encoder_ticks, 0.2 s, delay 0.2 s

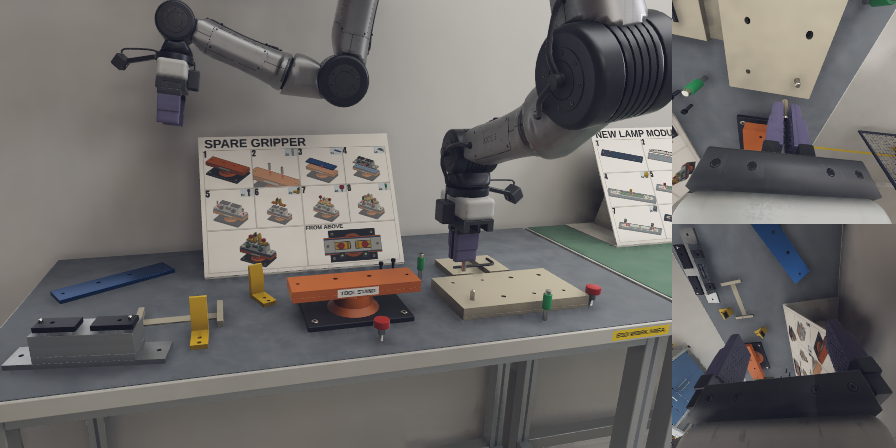R joints 4 2 5 109 11 -106 -2, 434 -256 313, 14 13 -98, 1 -99 -13, 94. L joints -11 19 -90 93 -11 -74 93, -49 27 103, 0 0 -100, -1 100 0, 7. Torso joints 746. Base. Camera 336 771 392, -21 -94 -28, -98 21 0
2099,2076,2107,3284,2169,845,2030,94,1924,2269,1029,3105,1921,1209,3111,7,746,0,0,2048

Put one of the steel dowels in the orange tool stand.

2099,2076,2107,3284,2169,845,2030,94,2021,2237,1085,3127,2038,1159,3024,0,746,0,0,2048
